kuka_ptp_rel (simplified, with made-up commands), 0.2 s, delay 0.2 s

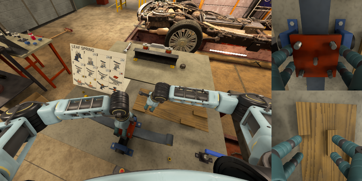R joints 59 47 -84 114 47 -72 95, 463 -130 98, 32 9 -94, 87 -42 26, 53, tips 18 -34 131, 19 35 131, -19 35 131, -19 -35 131. L joints 62 27 -85 122 -115 95 68, 312 27 140, -1 -1 -100, 91 -42 -1, 76, tips 18 44 131, 19 -48 131, -19 -48 131, -19 45 132. Torso joints 775. Base. Head -6 52. Camera 129 -8 665, 62 -6 -79, -10 -100 0

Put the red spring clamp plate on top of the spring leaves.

R: GRIP(28.2)
R: SET_thumb({thumb_x 0.0, thumb_y 8.0, thumb_z 0.0})
R: SET_index({index_x 0.0, index_y -7.0, index_z 0.0})
R: SET_middle({middle_x 0.0, middle_y -7.0, middle_z 0.0})
R: SET_ring({ring_x 0.0, ring_y 7.0, ring_z 0.0})
L: PTP_REL {A1 -0.01, A2 0.04, A3 -0.01, A4 0.09, A5 -0.01, A6 0.01, A7 0.05}
L: GRIP(69.0)
L: SET_thumb({thumb_x 0.0, thumb_y 25.0, thumb_z 3.0})
L: SET_index({index_x 0.0, index_y -39.1, index_z 6.0})
L: SET_middle({middle_x 0.0, middle_y -39.1, middle_z 6.0})
L: SET_ring({ring_x 0.0, ring_y 36.0, ring_z 7.0})
